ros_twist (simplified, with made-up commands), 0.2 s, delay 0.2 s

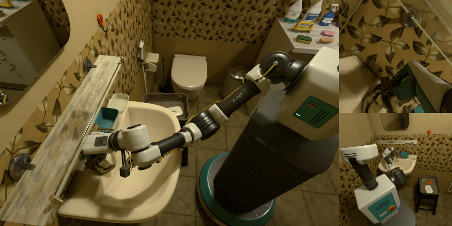R 677 -487 962, 24 -40 -88, 68 -57 45, 0, tips 16 34 123, 24 46 124, 6 44 124, -10 43 56, -22 42 51. Base. Camera 698 -92 1566, -47 -43 -77, -70 72 3

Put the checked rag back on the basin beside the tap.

twist: {linear: {x: 0.012, y: -0.021, z: -0.099}, angular: {x: 0.09, y: 0.12, z: 0.00}}
gripper: {position: 0.000}
thumb: {thumb_x: 0.000, thumb_y: 0.000, thumb_z: 0.000}
index: {index_x: 0.000, index_y: 0.000, index_z: 0.000}
middle: {middle_x: 0.000, middle_y: 0.000, middle_z: 0.000}
ring: {ring_x: 0.000, ring_y: 0.000, ring_z: 0.000}
little: {little_x: 0.000, little_y: 0.000, little_z: 0.000}
cmd_vel: {linear: {x: 0.000, y: 0.000}, angular: {z: 0.00}}
